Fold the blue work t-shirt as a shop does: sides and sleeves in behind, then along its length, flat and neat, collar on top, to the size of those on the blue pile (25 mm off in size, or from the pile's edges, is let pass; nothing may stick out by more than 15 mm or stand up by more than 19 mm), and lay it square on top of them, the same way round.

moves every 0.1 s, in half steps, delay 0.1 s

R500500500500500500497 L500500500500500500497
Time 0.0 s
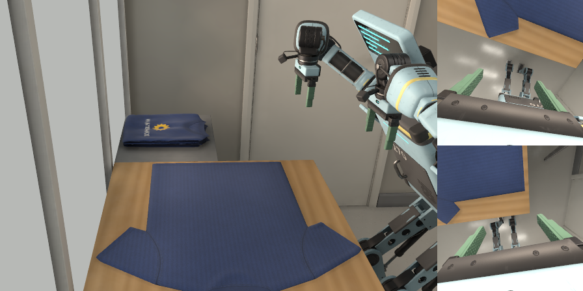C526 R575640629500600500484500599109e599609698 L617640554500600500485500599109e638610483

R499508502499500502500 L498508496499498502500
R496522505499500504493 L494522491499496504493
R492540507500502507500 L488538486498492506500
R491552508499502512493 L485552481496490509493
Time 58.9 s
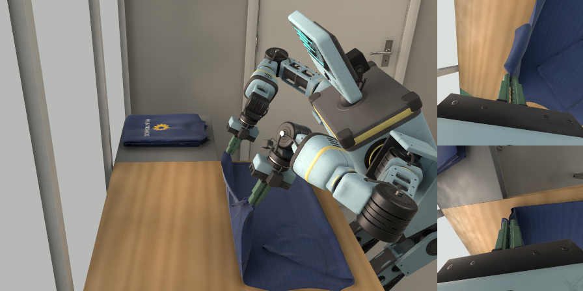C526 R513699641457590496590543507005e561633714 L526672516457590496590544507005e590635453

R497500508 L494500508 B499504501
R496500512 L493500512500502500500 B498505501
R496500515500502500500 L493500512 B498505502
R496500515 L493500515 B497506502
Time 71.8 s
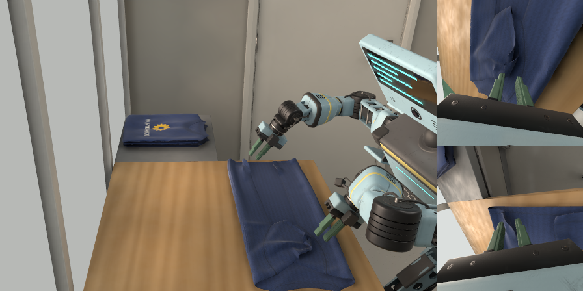C526 R537702641446584496583555511024e639659670 L577701519446584496583554511024e593637447

R505466484505496481500 L504470495505496481500e509482482
R505466484505496481500 L502470497505496481500
R503480490 L502482497501496488500
R501494496502498497500
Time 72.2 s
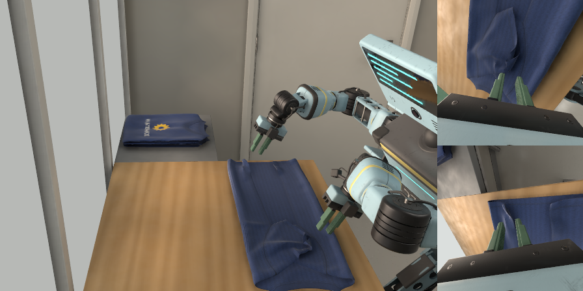C526 R538694637458590497589542516024e632656669 L578694518458591497589542515024e594635443

hold
R500500500500500500500
hold
R496500502500494497500 L496500499501494498500
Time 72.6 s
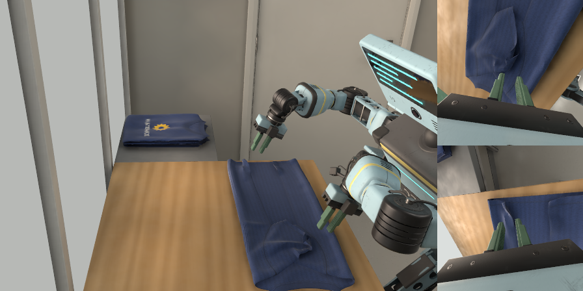C526 R539694637458591497589542516024e632656669 L578694518458591496590542516024e594635443

R493500502502488494500 L491500498504488495497
R489502501504482491500 L485500496504482491500
R486502502506476489497 L481502495506476489500
R485500503507474488500 L480502497507474488500
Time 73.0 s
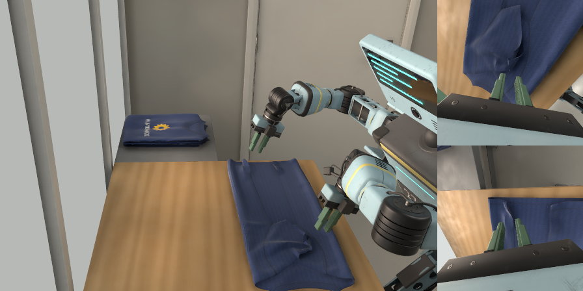C526 R536695637465593495589535529024e627654668 L575694517464593494589536529021e594636443

R485500503507472488500 L481500498508472486500
R486500502507470488500 L481500495508470486500
R485502503507470488497 L481502495507470488497
R485502503508470486500 L481502495507470488500
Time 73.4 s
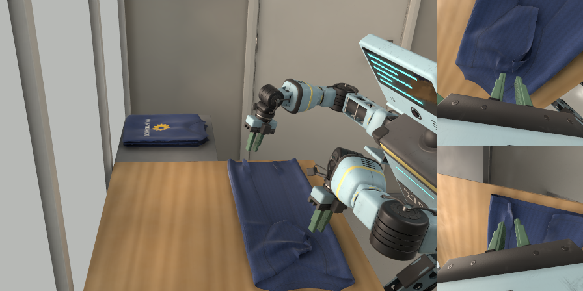C526 R533695638475597493583525551018e619651667 L570695516476597493583524550020e593639443

R486502502508472486500 L481502495507470488496
R486502502507472488500 L482502497508470486500
R486502502505470486497 L481502498508470486500
R488502503508470486500 L481502498507470488500e499508502
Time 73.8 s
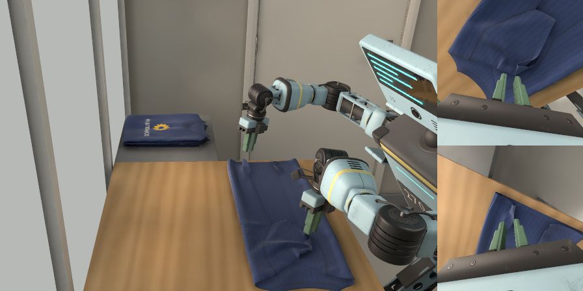C526 R530695638487599494571514569015e611649663 L566695516487599495571513569016e593642443

R489502501508470486500 L484502498507472488497e500502500
R489502501508470486500 L485504496507472488500
R489504504507472488500 L484504498507470488500
R488506503504470491500 L480506497506468489500
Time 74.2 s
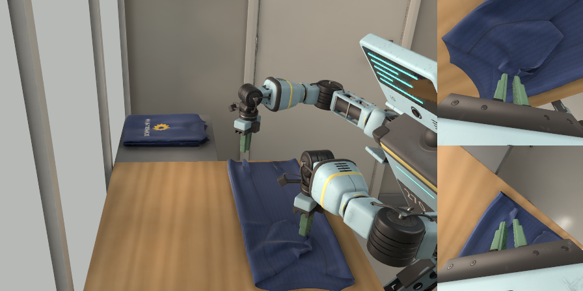C526 R527696639498600498554503584015e603647660 L563696515498600499554502584013e593644444

R485508503502468491500 L477506497503468492500
R483512502500468493500e474490485 L474510498499468494500e500504503
R483514502499468494500 L471516498498468496500e496508515
R484516505498468496500 L471518498498466496500e494508521
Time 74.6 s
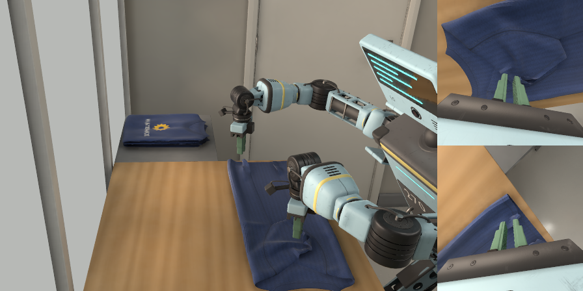C526 R523698639504600499529500596015e597645656 L556699514504600500529499596013e592646446

R485520503498466496500 L476518499499466494500
R489520501498466496500 L480520500499468494500
R492520501499468494500 L486522499496468495500
R496528502500472493500 L494528501498472493500
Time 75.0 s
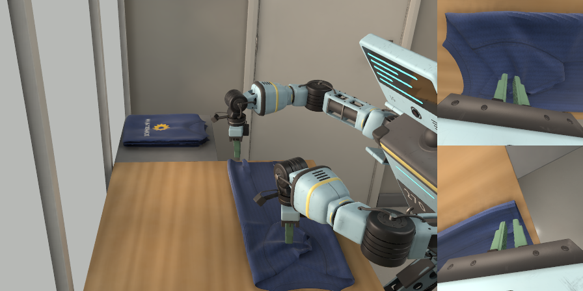C526 R521703640509600499504500600015e593645653 L552703514508600500504500600013e591648450

R500536503499476492500 L502536504500478493500
R504536501499484492500 L508534503500484493500
R507528500499490494500 L513526503499488494500
R509514502501494498500 L513514503
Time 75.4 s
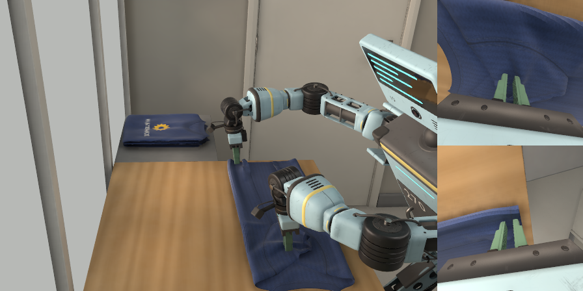C526 R522710640514599500493501600015e591647651 L554709515513599501493500600013e591653451

R509504502 L515504504
R512500501499500502500 L520500503502500501500
R514500501 L525500504500500503500
R517500501500500503500 L526500505
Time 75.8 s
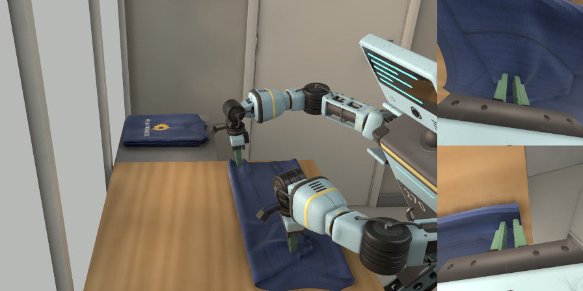C526 R524710640513599500492501600015e593648653 L558710516512599501492500600013e591653448

R519500502500500503500 L528500506500500503500
R519502502499500504497 L531500506500500503500e501492488
R520500500 L532500504500500503500
R522500501500500503500 L529500505500500503500
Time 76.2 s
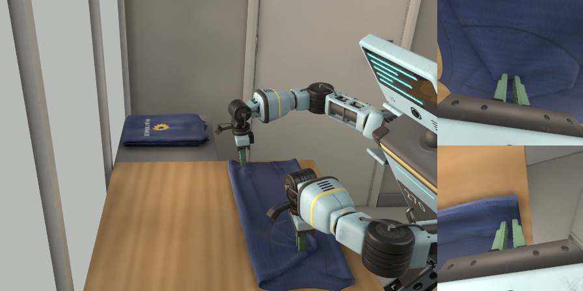C526 R529711641510599500492501600012e598649657 L565710517510599501492500600013e592652446

R522500501500500503500 L529500505500500503500
R520502503499502504500 L529502505499500504500
R519500502 L529502505
R522500501499500504500 L530500503499500504500
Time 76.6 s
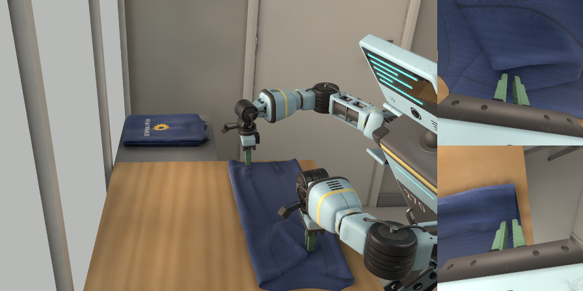C526 R533711641508600500493500600012e604649660 L571710518507600501492500600013e592652444

R522500501499500504500 L530500503499500504500
R522500501499500504500 L530502503499500504500
R522502501499500504500 L529502505499500504500
R523502503499500504500 L529502505499500504500
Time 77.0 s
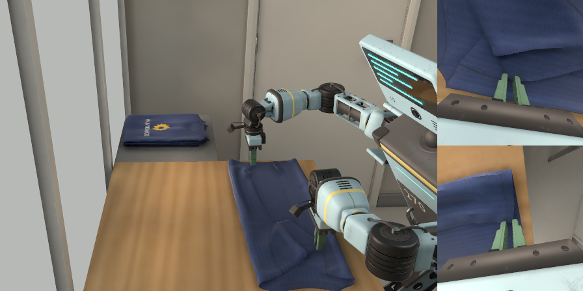C526 R538711642504600500493501600012e610651663 L578711519503600500492500600013e592652443

R523500500499500504500 L529502505501500506500
R521496499501500506500 L529496502
R517490498 L524490501500500503500e501486496
R512480494499500502500 L517480501
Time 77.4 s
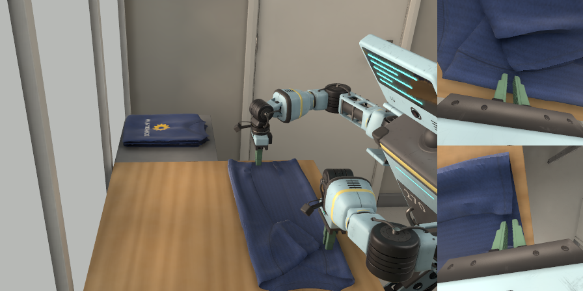C526 R543710642500600500493500600012e616652665 L584710520500600501492499600013e592651442

R509472494 L512474501
R505472496 L507472500
R502474494 L503474500
R501480496 L500480500
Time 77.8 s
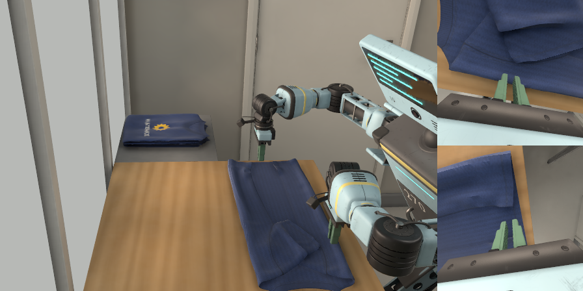C526 R544704641500600499493501600012e617651666 L586704520500600500492500600013e593647442

R501486498 L500486500
R501492498 L500492500
hold
hold
